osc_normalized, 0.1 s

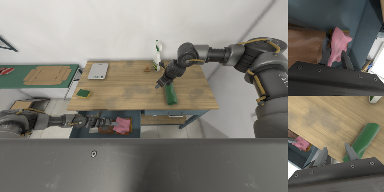R 535 -111 1036, 24 24 -94, 71 -70 0, 55. L 329 236 760, 10 -66 -75, -2 -75 66, 34. Base. Head 0 59. Camera 118 0 1573, 52 0 -86, 0 -100 0

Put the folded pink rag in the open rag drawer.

[0.000, 0.000, 0.000, 0.000, 0.000, 0.000, -0.01, 0.001, 0.035, 0.011, 0.000, 0.000, 0.000, 0.38, 0.000, 0.000, 0.000, 0.000, 0.000]
